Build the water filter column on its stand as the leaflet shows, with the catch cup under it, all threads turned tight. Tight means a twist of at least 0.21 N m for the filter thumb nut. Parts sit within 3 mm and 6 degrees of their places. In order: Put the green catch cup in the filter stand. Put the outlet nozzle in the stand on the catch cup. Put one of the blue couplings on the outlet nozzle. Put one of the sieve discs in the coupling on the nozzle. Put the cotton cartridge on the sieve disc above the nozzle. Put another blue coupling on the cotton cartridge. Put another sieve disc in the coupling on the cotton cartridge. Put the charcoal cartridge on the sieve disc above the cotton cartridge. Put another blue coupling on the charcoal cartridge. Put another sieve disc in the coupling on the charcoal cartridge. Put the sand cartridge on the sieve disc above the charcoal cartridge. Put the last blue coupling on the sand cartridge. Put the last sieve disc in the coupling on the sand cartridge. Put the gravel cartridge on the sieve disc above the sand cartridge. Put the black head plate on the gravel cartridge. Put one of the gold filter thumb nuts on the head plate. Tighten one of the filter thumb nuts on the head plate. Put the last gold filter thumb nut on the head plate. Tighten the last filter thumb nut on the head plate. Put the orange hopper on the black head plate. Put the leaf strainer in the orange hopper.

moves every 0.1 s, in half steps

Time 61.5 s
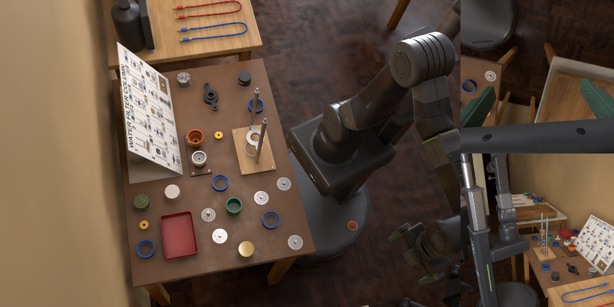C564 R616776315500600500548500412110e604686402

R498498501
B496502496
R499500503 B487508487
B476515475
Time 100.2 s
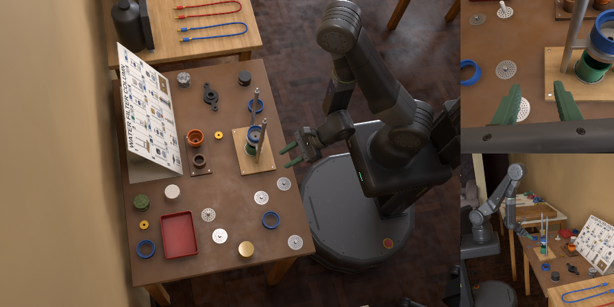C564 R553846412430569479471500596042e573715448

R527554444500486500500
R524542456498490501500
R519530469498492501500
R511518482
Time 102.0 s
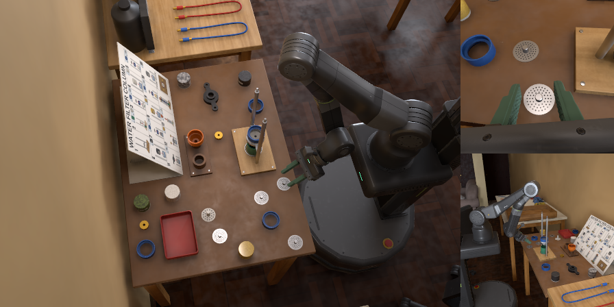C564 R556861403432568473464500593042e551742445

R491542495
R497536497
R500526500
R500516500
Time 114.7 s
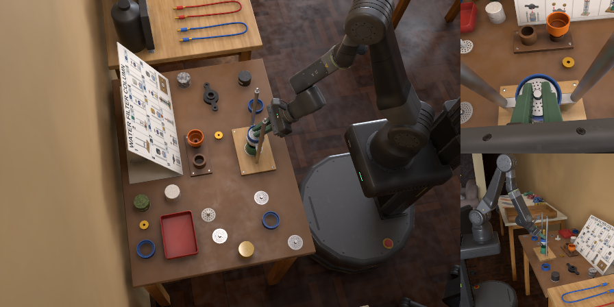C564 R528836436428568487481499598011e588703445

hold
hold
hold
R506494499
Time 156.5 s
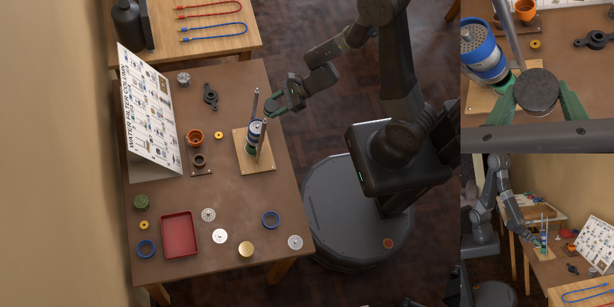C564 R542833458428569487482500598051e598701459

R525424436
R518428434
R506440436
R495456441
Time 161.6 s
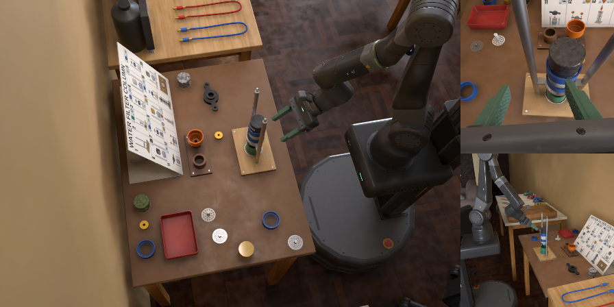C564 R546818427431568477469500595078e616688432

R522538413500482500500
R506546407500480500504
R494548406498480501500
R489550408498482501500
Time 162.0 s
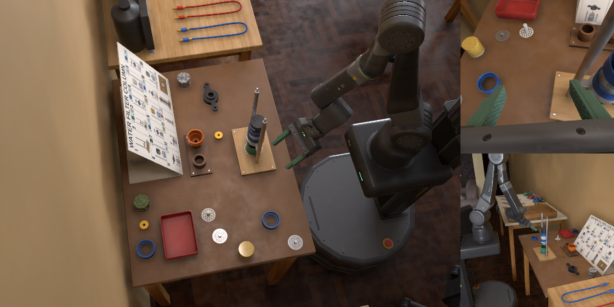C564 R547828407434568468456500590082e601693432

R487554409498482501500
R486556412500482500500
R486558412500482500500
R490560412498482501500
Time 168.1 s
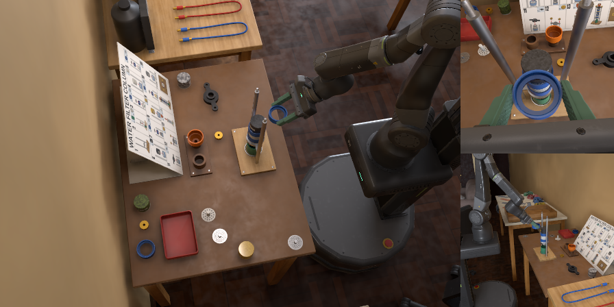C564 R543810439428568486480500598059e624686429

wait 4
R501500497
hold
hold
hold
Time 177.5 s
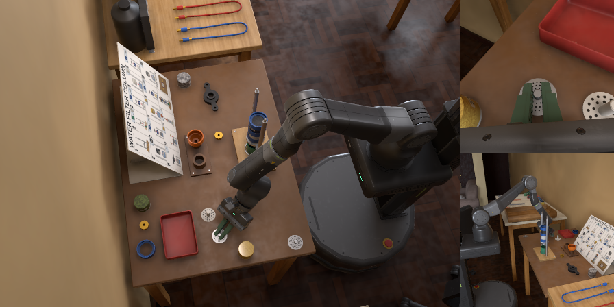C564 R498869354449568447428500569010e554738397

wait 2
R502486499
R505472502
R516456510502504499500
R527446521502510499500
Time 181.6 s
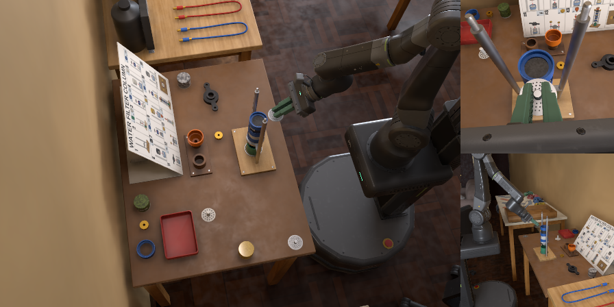C564 R541807439428568486481500598010e627685428

R456500491
R450498488
R453500489501500502500
R461502492
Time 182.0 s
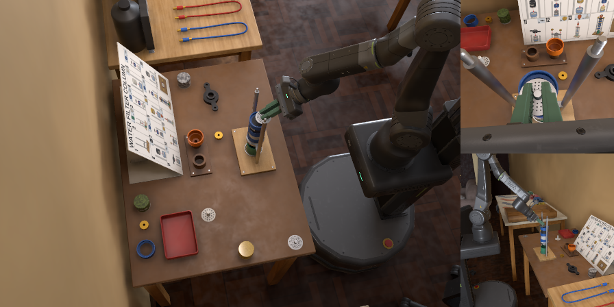C564 R531808437428568486481500598010e620687428

R476504496
R488506497
R495506498500500500500
R500508500
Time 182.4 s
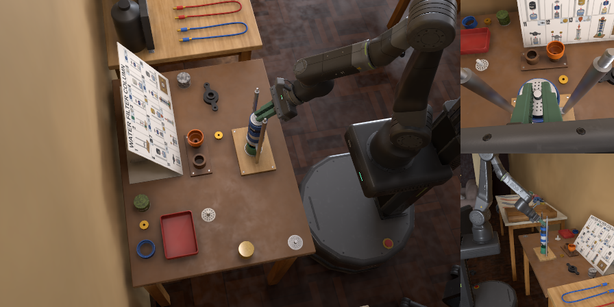C564 R528809436428568486481500598011e616688429

R502514499
R502516499
R502512499
R502506499
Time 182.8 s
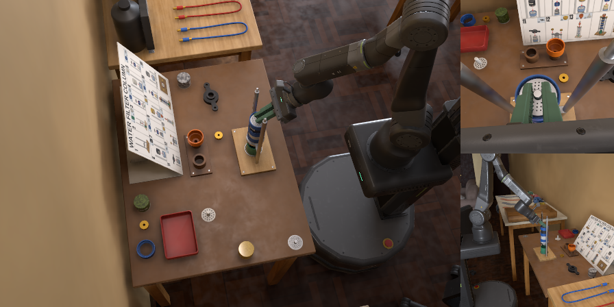C564 R528812436428568486481500598011e613689430

hold
R502502499
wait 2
R502500499
hold
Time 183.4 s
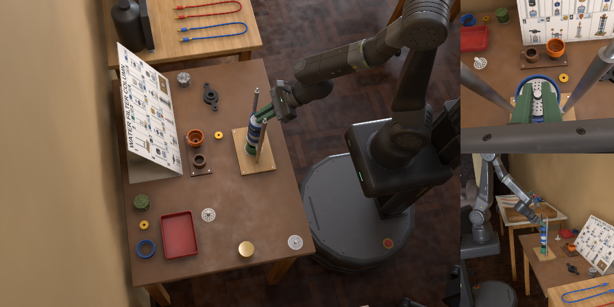C564 R528812436428568486481500598011e613689430

hold
hold
R500500500500500500510
hold
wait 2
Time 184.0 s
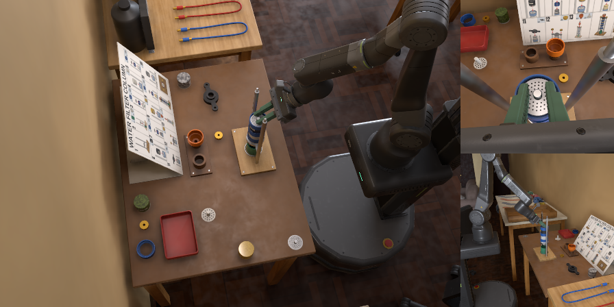C564 R528812436428568486481500598021e613689430

R506496499
R515488500
R525480502
R536470501500498500500
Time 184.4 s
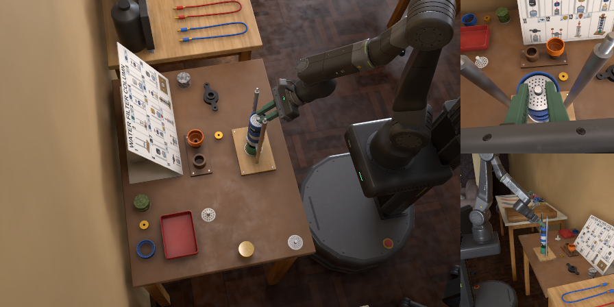C564 R531810436428568486481500598021e617688429

R544468491502494499507
R549478469502490499500
R548492443500486500528
R542508419499482498500
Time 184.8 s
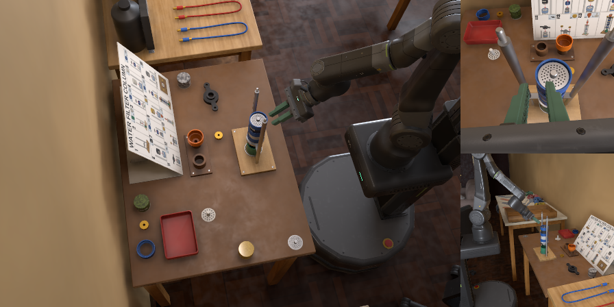C564 R541805430429568481474499597021e629685425

R531520404499480498540
R516530400500480500530
R501538401500480500514
R488546402499480498500
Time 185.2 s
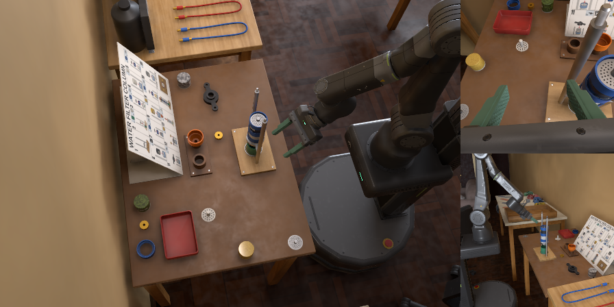C564 R545811409433569472460499592074e624685423

R478548404499478498500
R471550408500478500500
R468552411498480501500
R465554415498480501500
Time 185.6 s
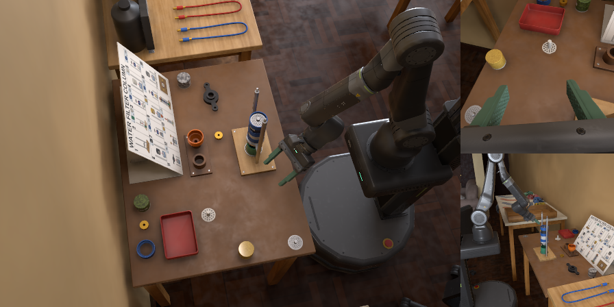C564 R539822389439569462447499585074e604692419

R463554416498478501500
R463556416498478501500
R463556416498478501500
R463558416500478500500
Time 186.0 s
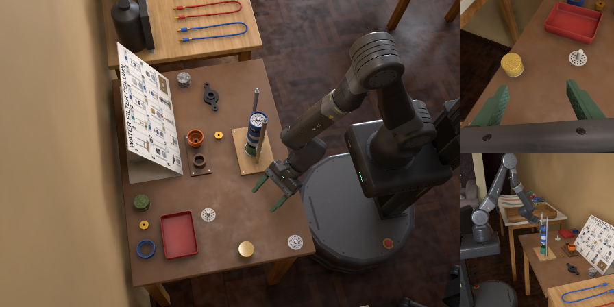C564 R532834371445569452434500575074e585702410

R466556417500478500500
R469556418498478501500
R472554420498478501500
R478548429498480501500
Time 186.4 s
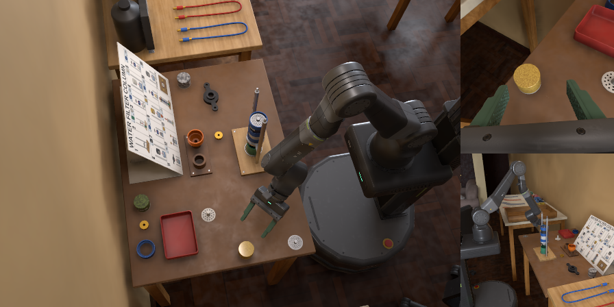C564 R524847353454569444423500563074e572715398

R485536443498484501500
R491524460500490500500
R494514477501494502500
R498506490
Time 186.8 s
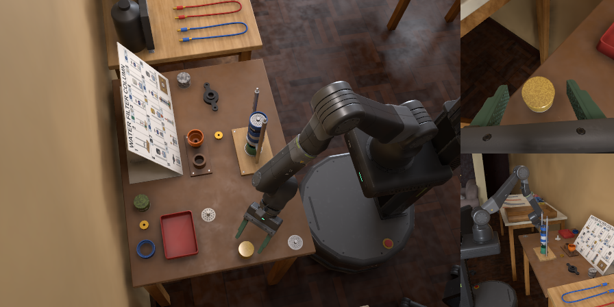C564 R522853343459569440417500556074e568722392

R500500500
hold
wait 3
R502498504
hold
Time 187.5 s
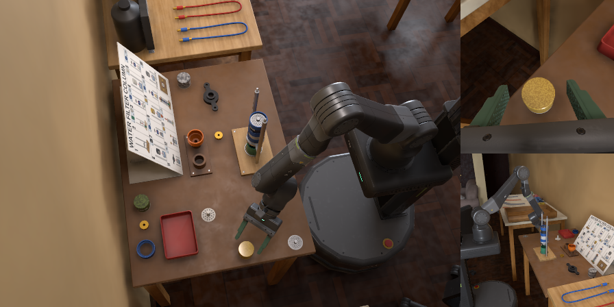C564 R522853343459568440417499556074e567722392

hold
hold
R501508497
R497520495499500498500
R496534491
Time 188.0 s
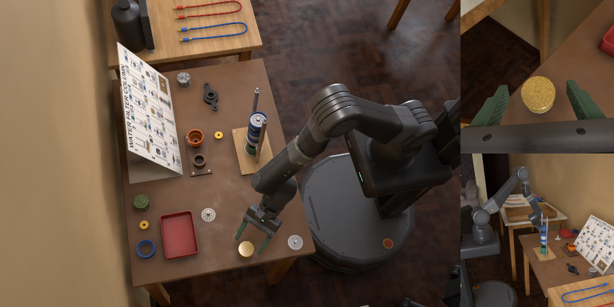C564 R521856342459569440417500556074e566724391

R495542489
R497542493
R498534496
R500524500
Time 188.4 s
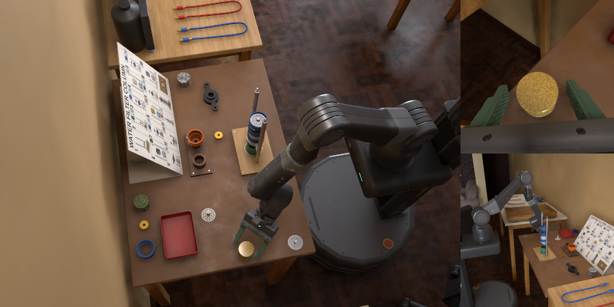C564 R520864340459569440417500556074e560732389

R500516500
R501508502
hold
hold
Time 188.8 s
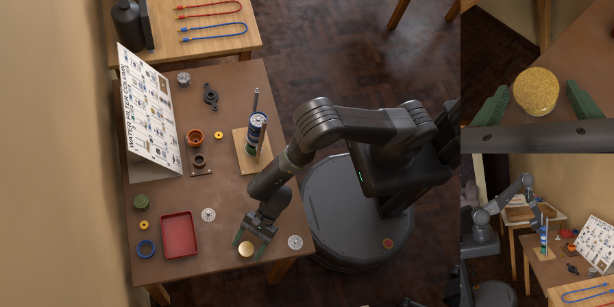C564 R520867340459569440417500556074e559734389

R502498499498500501466
hold
hold
hold
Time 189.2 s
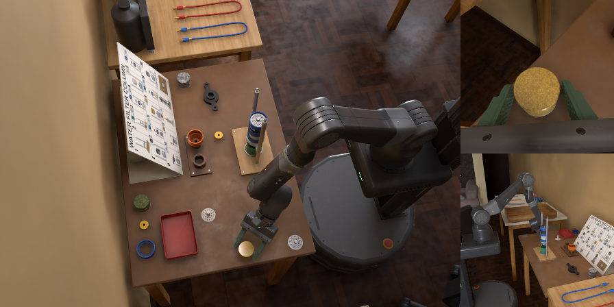C564 R520867340459568439417501556052e559734389

hold
hold
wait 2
R501486502
R502472504
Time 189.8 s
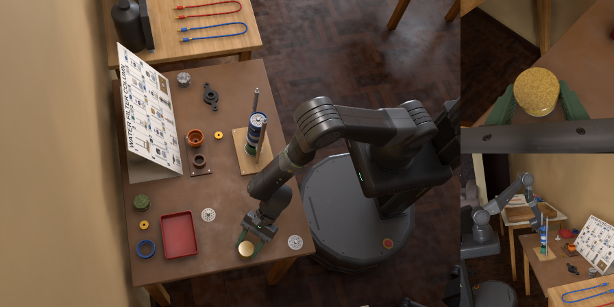C564 R520865340459568439417500556051e559733389

R504456518500506500500
R508446536502514499500
R513440558502518499500
R520440572500518500500
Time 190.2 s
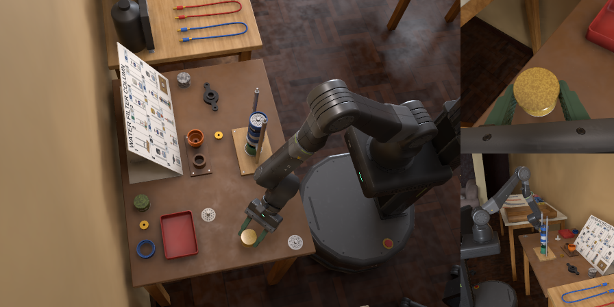C564 R522854350453569444423500564051e565723394

R524440581500520500500
R528442584500520500500
R529444583500518500500
R531444582500518500500
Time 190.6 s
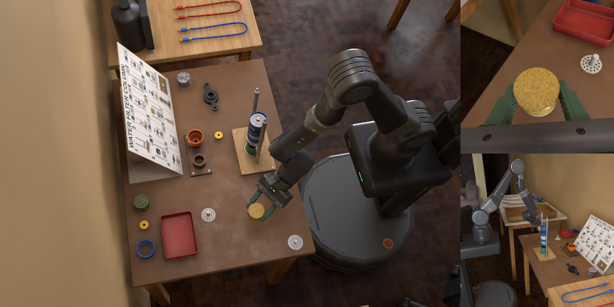C564 R528841368446569451433501575051e575710407

R532444584500518500500
R534446583500520500500
R534446583500520500500
R534446583502518499500
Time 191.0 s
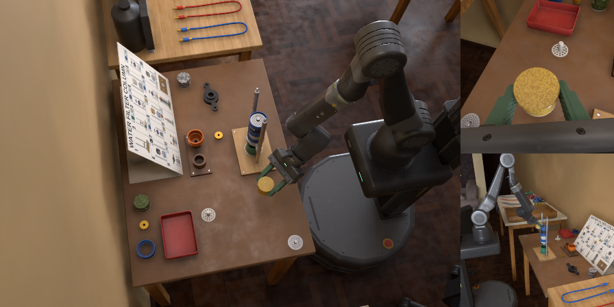C564 R535829386440569459445501583051e589699418

R534448583502518499500
R532448584501520502500
R533448586501520502500
R531448587500518500500
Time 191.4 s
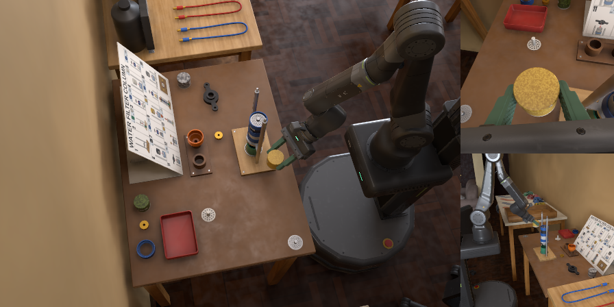C564 R542818405434568468457500590051e609690424

R527448589500520500500
R526452589502520499500
R518454593502520499500
R510456594501520502500
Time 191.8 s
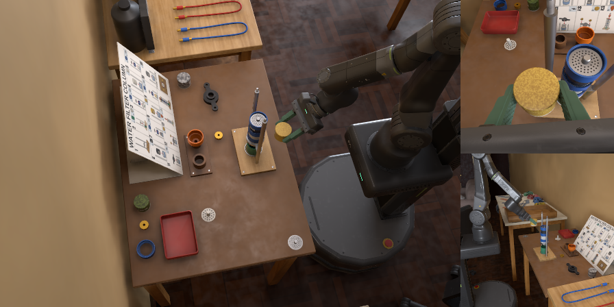C564 R547808425431568478470501595051e628685425

R497466585501518502500
R487478572502516499500
R479492551502512499500
R479498532501508502500
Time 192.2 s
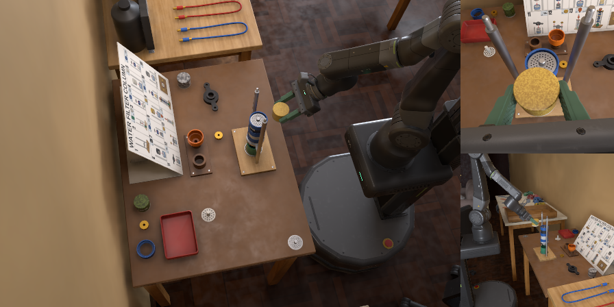C564 R544804438429568485480500598051e632684425

R487500515
R495498504
hold
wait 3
R498498496
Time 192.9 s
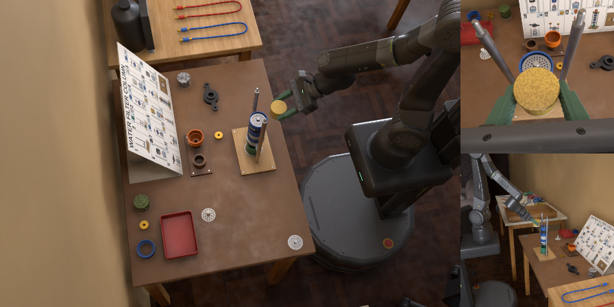C564 R543805439428568486481500598051e631685426

hold
hold
hold
R488500497
R472500493
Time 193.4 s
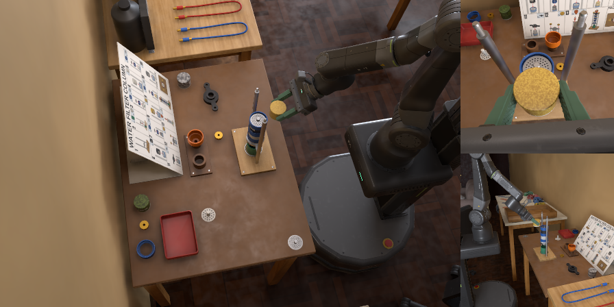C564 R542804439428568486481500598051e630685426

R458500491
R449498490
R452500491
R461502492
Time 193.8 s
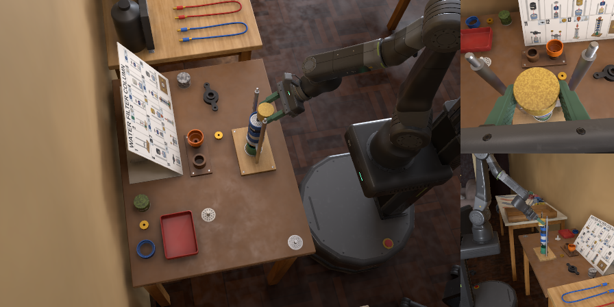C564 R532805437428568486481500598051e623686427

R475504494500500500500
R489506496
R497508499
R500510500
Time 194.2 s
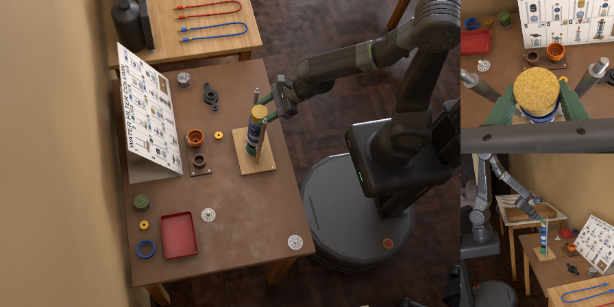C564 R528806436428568486481500598051e619687427

R502514499
R502518499
R502514499
R502508499
